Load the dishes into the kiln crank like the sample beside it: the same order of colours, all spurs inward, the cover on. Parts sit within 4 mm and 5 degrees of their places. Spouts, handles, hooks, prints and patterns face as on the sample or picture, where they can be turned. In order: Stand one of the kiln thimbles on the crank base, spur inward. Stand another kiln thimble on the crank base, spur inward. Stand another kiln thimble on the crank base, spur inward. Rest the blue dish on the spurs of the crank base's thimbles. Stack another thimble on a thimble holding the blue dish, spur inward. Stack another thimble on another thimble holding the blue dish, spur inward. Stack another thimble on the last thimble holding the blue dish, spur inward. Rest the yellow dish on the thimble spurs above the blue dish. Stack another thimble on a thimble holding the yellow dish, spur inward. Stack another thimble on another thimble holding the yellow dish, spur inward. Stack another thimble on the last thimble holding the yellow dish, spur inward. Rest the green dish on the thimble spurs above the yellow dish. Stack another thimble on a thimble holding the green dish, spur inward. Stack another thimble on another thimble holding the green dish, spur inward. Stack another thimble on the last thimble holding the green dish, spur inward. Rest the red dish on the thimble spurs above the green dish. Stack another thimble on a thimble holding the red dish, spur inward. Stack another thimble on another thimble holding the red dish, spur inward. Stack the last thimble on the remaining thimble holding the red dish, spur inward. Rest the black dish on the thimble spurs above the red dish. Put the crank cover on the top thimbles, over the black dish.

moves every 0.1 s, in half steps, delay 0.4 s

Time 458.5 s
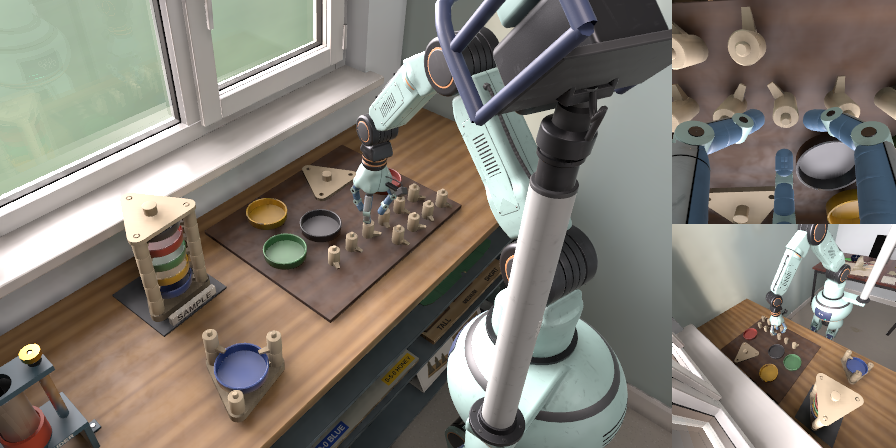C542 R525740527500600500404499474041t500471647i525514646m476514647e554612477

R497528497500514500500
R497538497500516500500
R498540499500516500500t500506500i496498500m504497500
R498536499
R500528500t500506500m504497500
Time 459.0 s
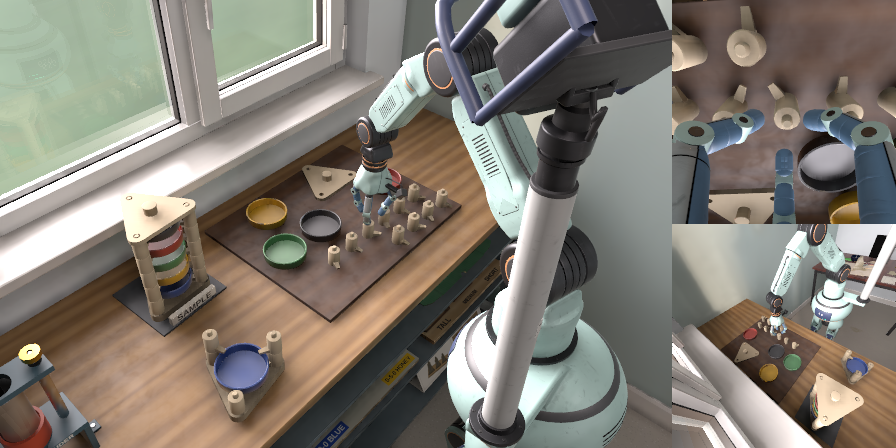C542 R525741526500600500403500476041t500471647i525514646m476514647e554613478

R500514500t500506500i496498500m505497500
Rt500506500i496498500
Rt500501500m505498500
Rt500505498i496497498m506497497
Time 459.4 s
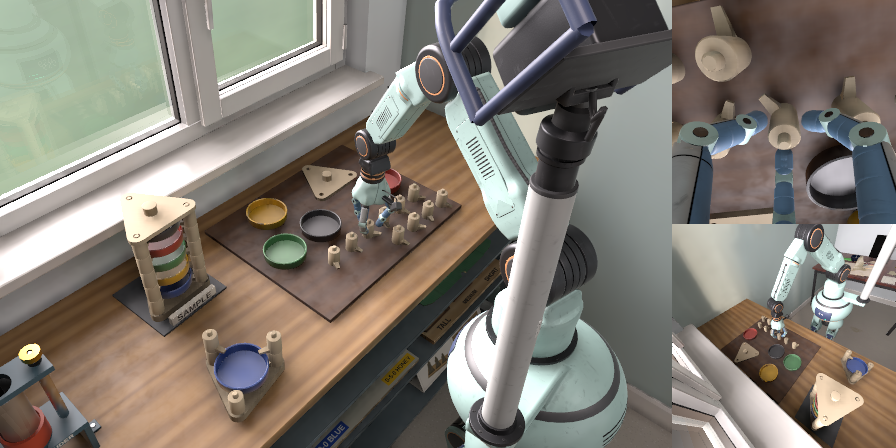C542 R524749526500600500401500486034t500476647i522513646m478513647e551618481

Rt500514493i485490491m517490490
Rt500522488i475485484m526485483
Rt500524487i472484482m527484481
R500500500
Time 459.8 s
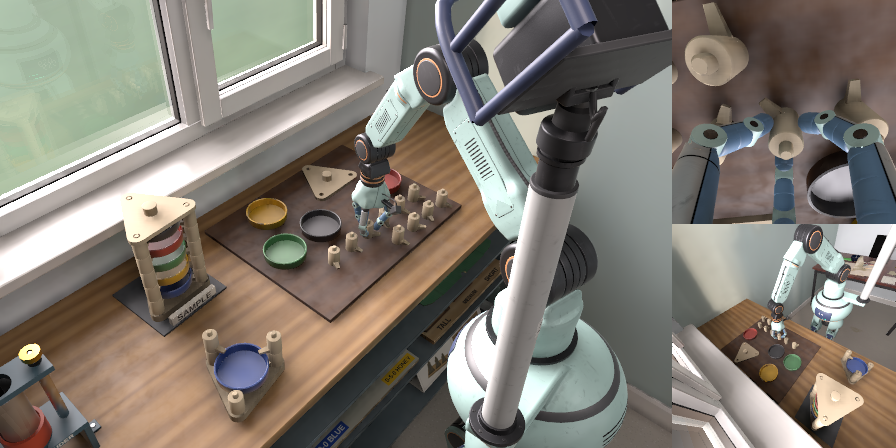C542 R524751526500600500401500486027t500480647i519512647m481511647e551619481

R500498500t500519490i476487486m523486485
R500480500t500516492i480489489m519488489
R500458500
R497438495
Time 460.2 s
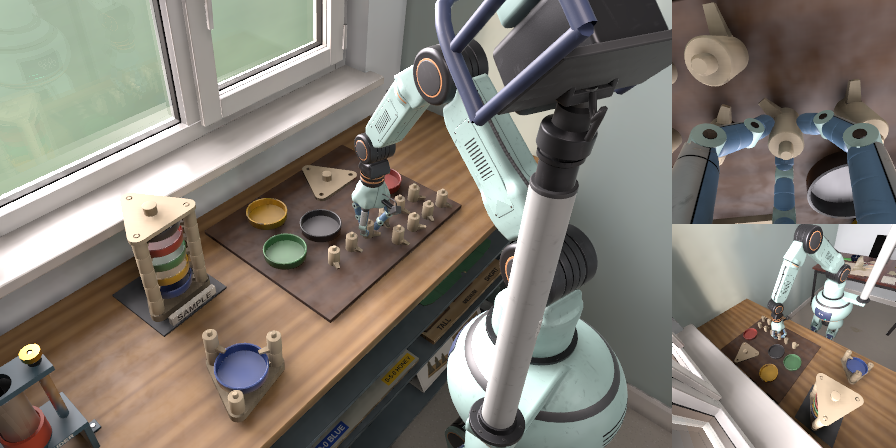C542 R524751526500600500401500486023t500482646i518511646m483510646e551619482

R492426485500496500500t500517492i479488488m521487488
R481428464500484500500t500519490i476486486m523486485
R468440443498474499500t500521488i474485483m526484482
R458458426498468499500t500522487i473484482m527484481
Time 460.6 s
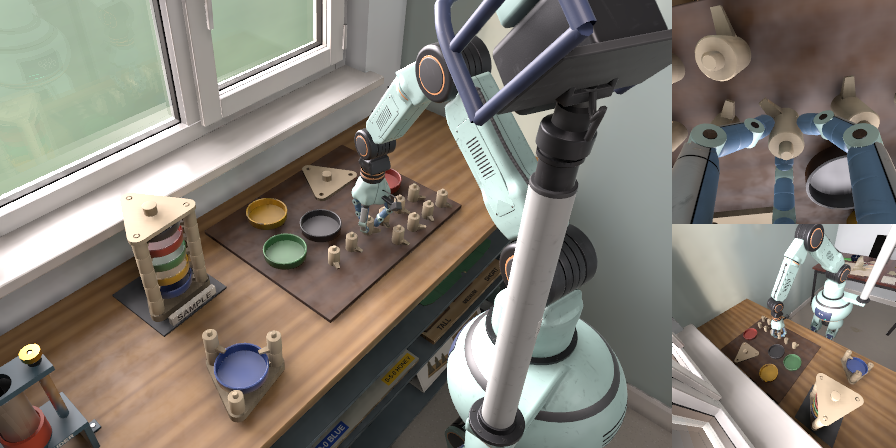C542 R524747526500600500401500486024t500482646i518511646m483510646e552616480

R452472415500464500500t500522488m527484482
R451482414500464500500
R450488411498464499500
R452490412498466499500
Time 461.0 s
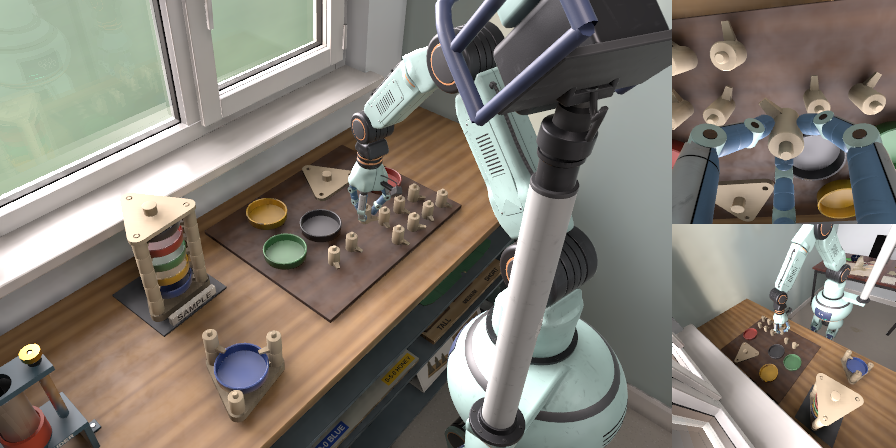C542 R520732519500600500403500475023t500482646i518511646m483510646e554606470

R450490411500464500500
R452490410499464502500
R452490410497464500500
R450490411498464499500
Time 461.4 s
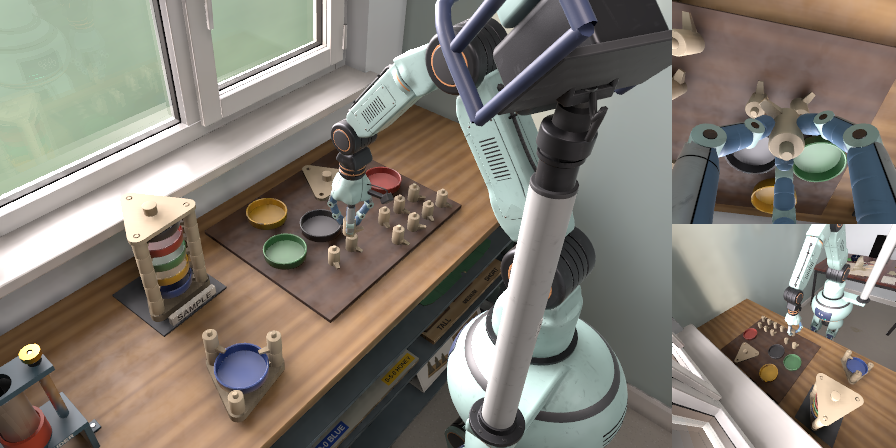C542 R510727500500600501414501450023t500482646i518511646m483510646e551601458

R452492412500464500500
R452492412499464502500
R452492412497466500500
R450492411497466500500
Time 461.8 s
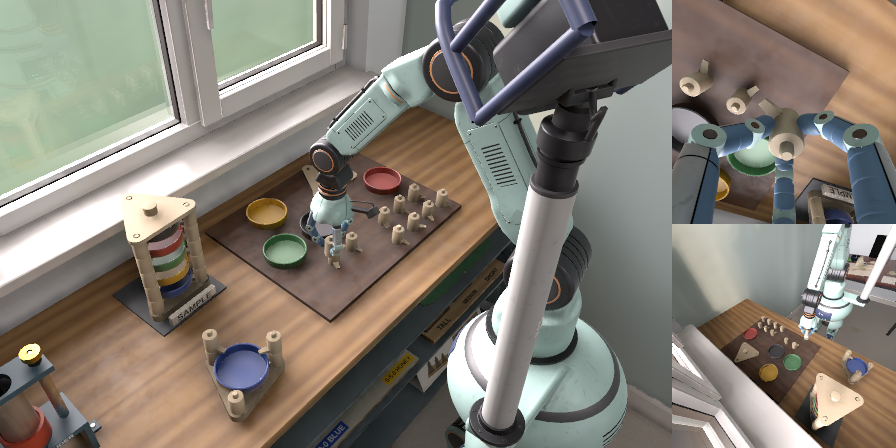C542 R499725480501600501431501428023t500482646i518511646m483510646e548598448

R450494411499464502500
R452494410499464502500
R452496412500464500500
R450498411500464500500
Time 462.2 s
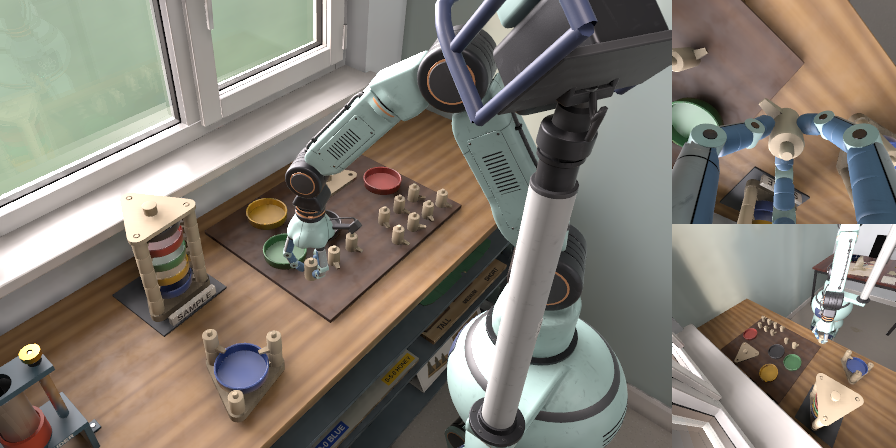C542 R488723460501600501453501412023t500482646i518511646m483510646e544598440

R452498410499464502500
R452498410497464500500
R452500410498464499500
R449502410500464500500
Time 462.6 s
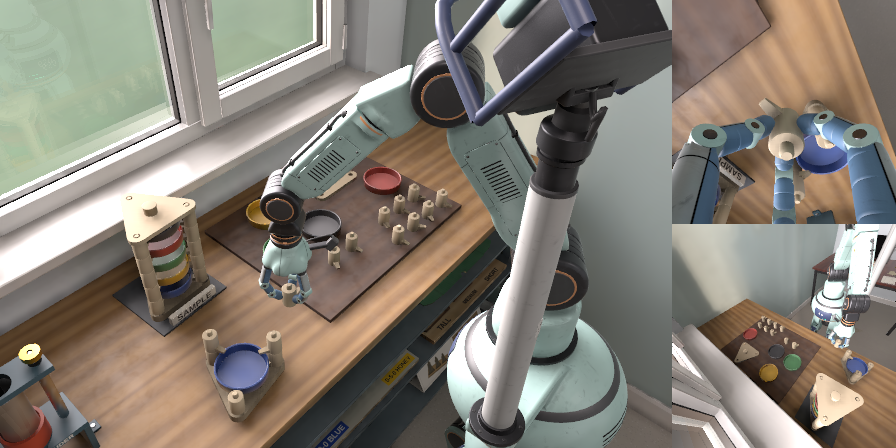C542 R477722441501600501479501402023t500482646i518511646m483510646e539599431

R450504411499466502500
R456510416499470502500
R460514425499474502500
R471522448499484502500
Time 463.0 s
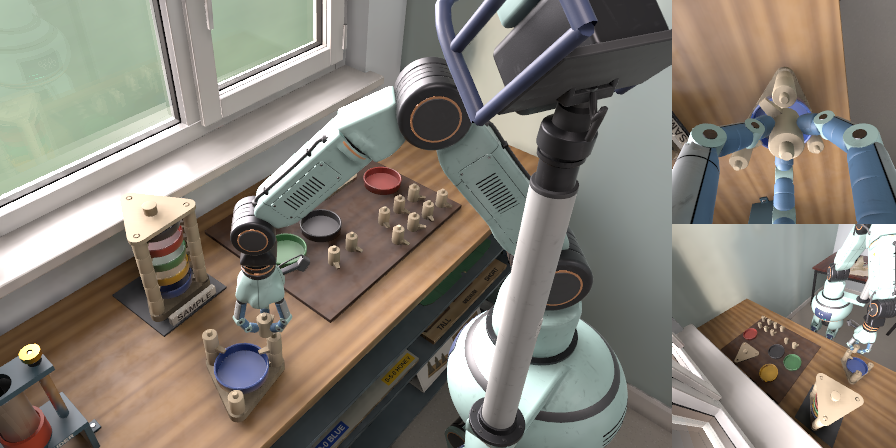C542 R467722421501600501506501400023t500482646i518511646m483510646e532603423

R484524473
R494516489
hold
R500500500
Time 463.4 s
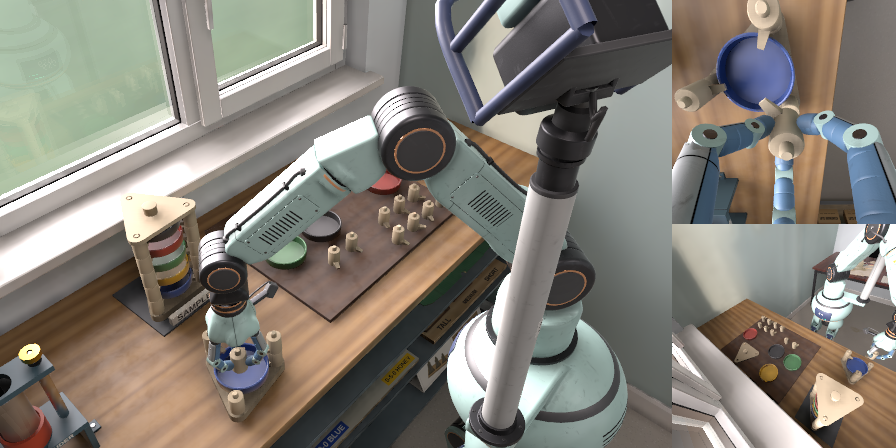C542 R457724402500600501530501404023t500482646i518511646m483510646e525610414

hold
R500502500
R501514498
R503528500498498499500
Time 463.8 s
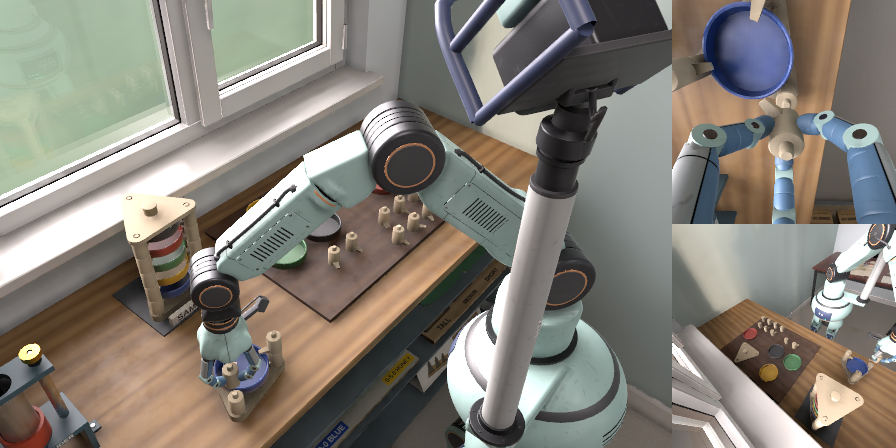C542 R454727398500600501532501405023t500482646i518511646m483510646e522613412

R503536500
R500536500
R500528500499500502500
R500520500
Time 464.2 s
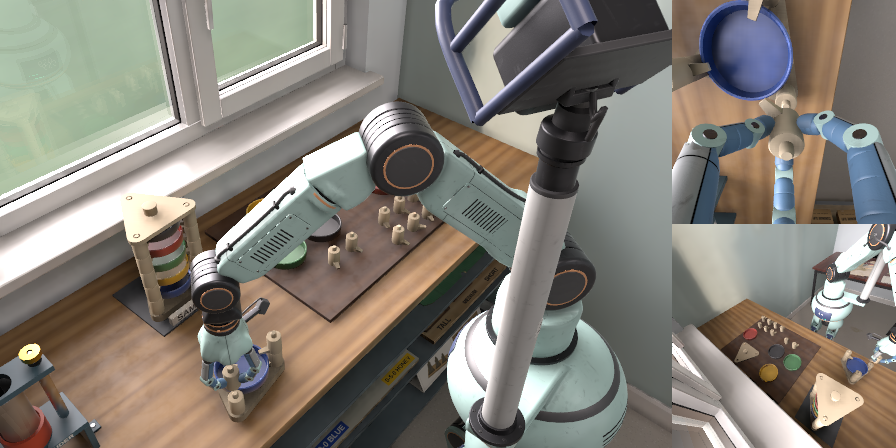C542 R455730398500600500532500405023t500482646i518511646m483510646e522613412

R502516501
R500514500
R500508500
R500502500t500519490i475485484m524486484
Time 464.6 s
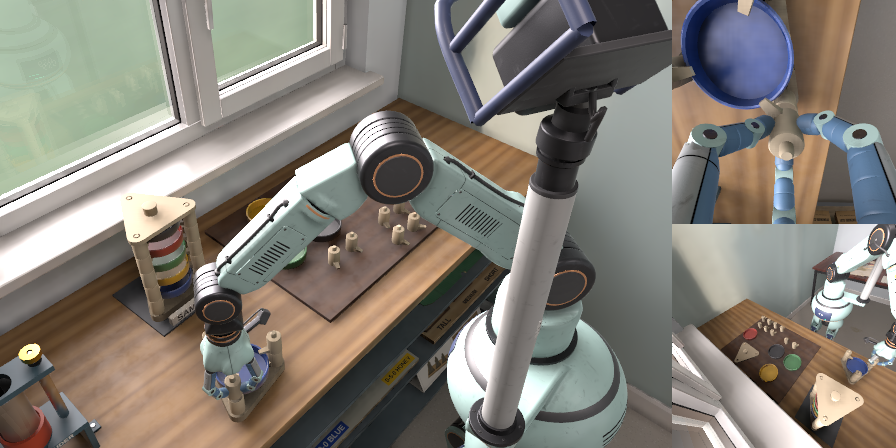C542 R455737398500600499533499405023t500482646i518511646m483510646e519617411

Rt500520490i473485483m526485483
Rt500521489i472484482m527484482
Rt500516492i478487487m521488487
R500502500t500506498i492495497m508496497
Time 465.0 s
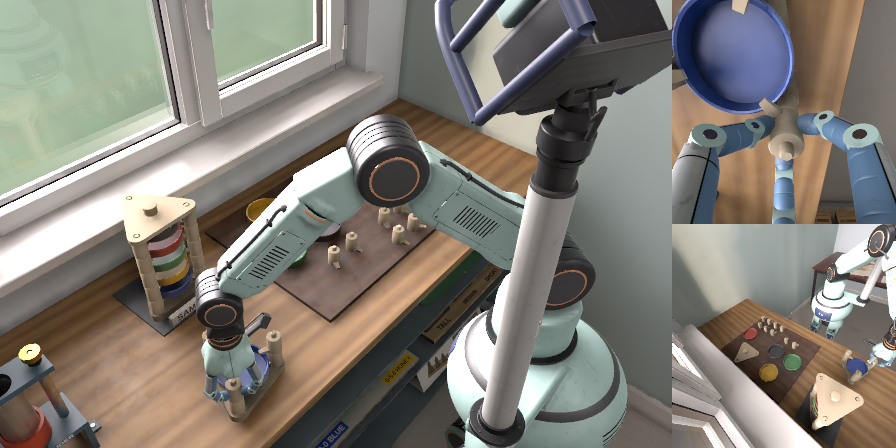C542 R455739398500600499533499405023t500482646i518511646m483510646e518618411

Rt500499500i501500500m499501500
Rt500497500i503502500m498502500
R500498500t500495500i504502500m496502500
R500480500t500491500i507503500m494503500
R500460503i506503500
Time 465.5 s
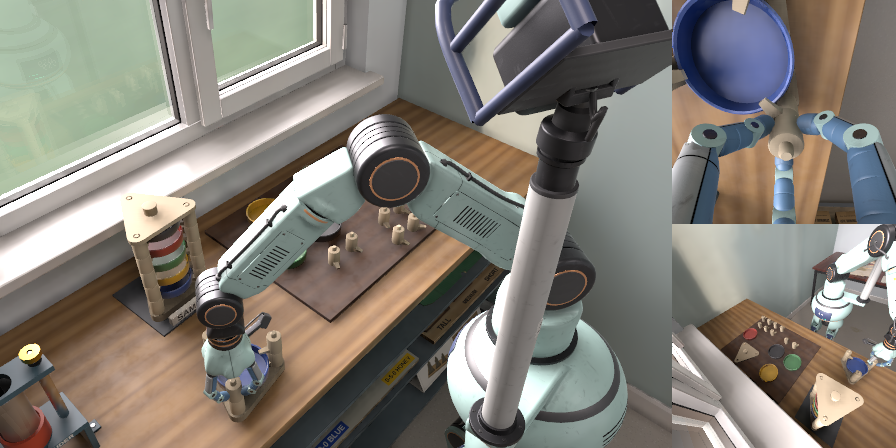C542 R455739398500600499533499405024t500482646i518511646m483510646e518618411

R499450513500502500500t500484500i514508500m486508500
R500448530500504500500t500475500i522513500m478513500
R499460558500512500500t500467500i530517500m470517500
R501474584500522500500t500470500i526515500m473515500
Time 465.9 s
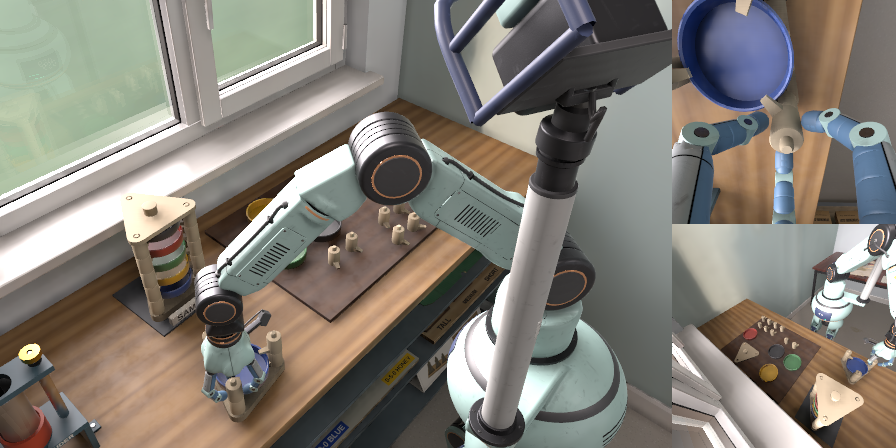C542 R455736398500600499533499405038t500474646i524514646m477513646e519617412

R501488602499528502500i516509500
R501498605499530502500m492505499
R502504606500530503500
R503506609500530503500
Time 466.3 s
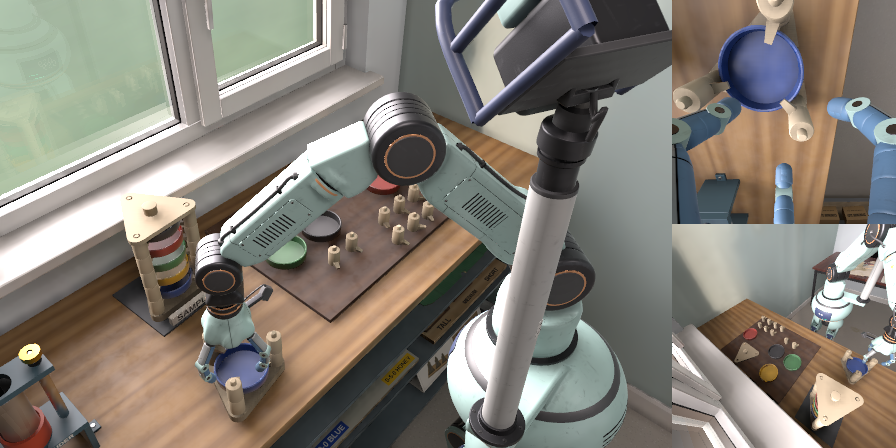C542 R455726408499600499526499403097t500443647i549529647m452528647e523612416

R503508609502530501500
R500508606502530501500
R501506605500528503500
R502506606500530503500
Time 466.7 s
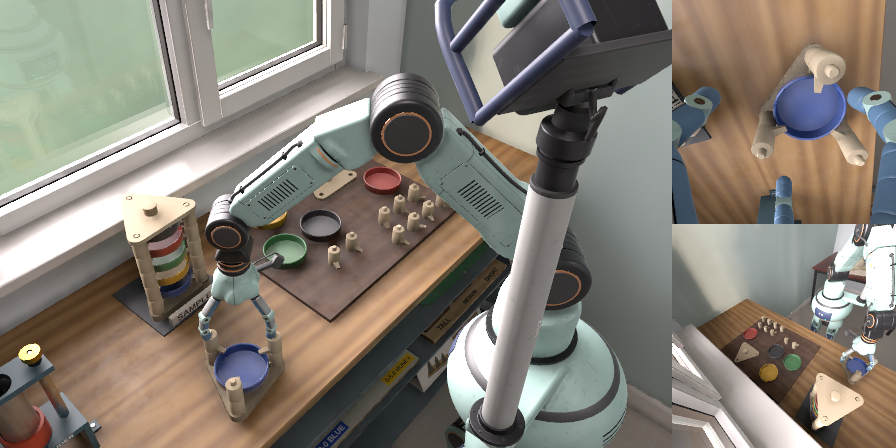C542 R455726431497600498503499400123t500431647i560535647m440535647e525610427

R502506606502530501500
R501508608502530501500
R501508605503530503500
R501506608503530503500
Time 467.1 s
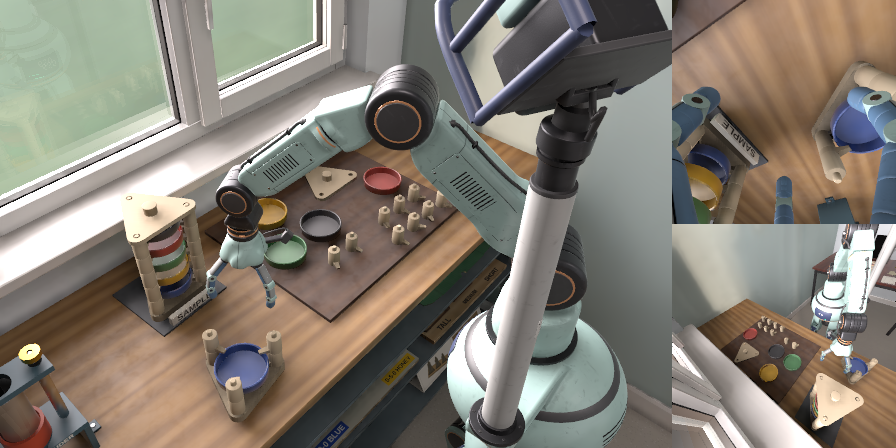C542 R455727455496600499481498402123t500430647i560535647m440535646e525612438

R502506606500528503500
R502508606500530503500
R502508606503530503500
R501506605503530503500
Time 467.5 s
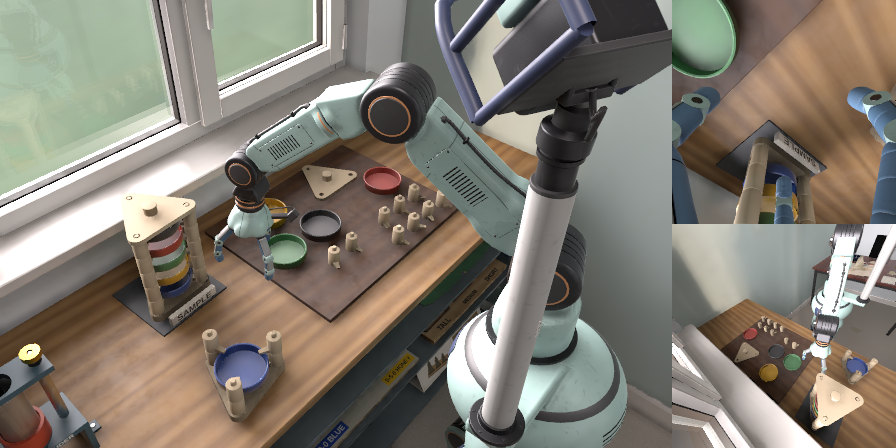C542 R456729478494600501459498409123t500430647i560535647m440535646e525617449

R501506605503530503500
R501508605503530503500
R501508605503530503500
R501510602502528501500
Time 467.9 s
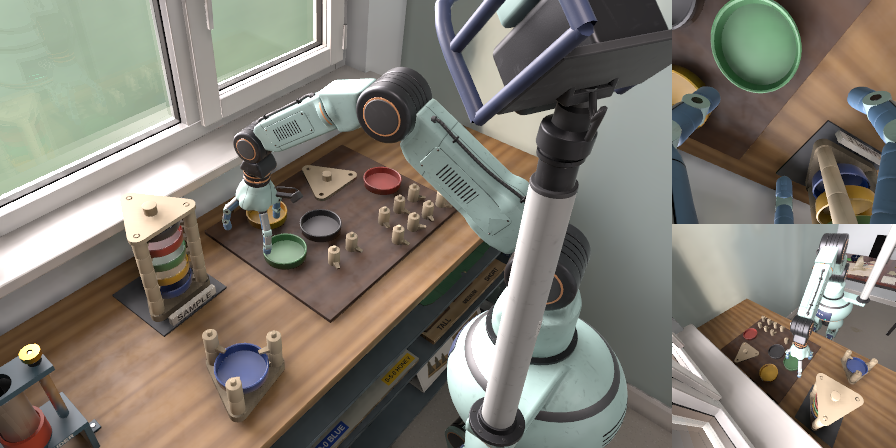C542 R456730502493600502439498421123t500430647i560535647m440535646e525624460

R502516598502526501500
R501524586503520503500
R500526561503512503500
R499528534
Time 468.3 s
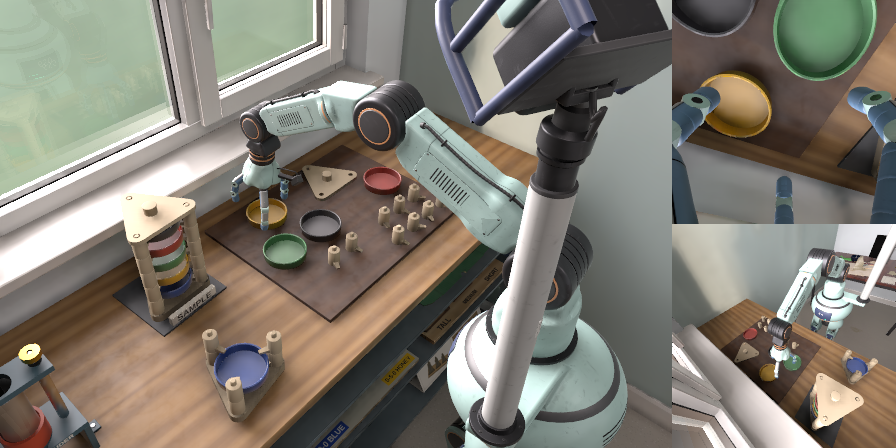C542 R456732525493600505423498437123t500430647i560535647m440535646e524636471

R500518516
hold
hold
hold
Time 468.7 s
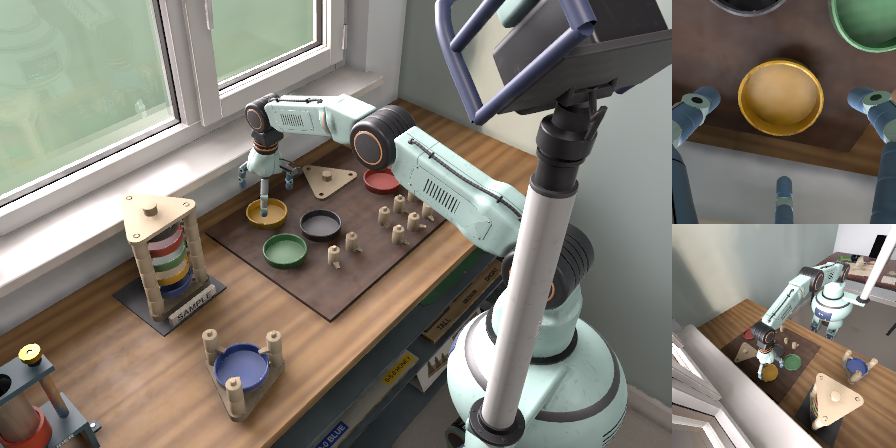C542 R457737542492599507415497447123t500430647i560535647m440535646e524653480

R498518499
R498538499500502500500
R497556500
R497562500t500507500i496498500m505497500
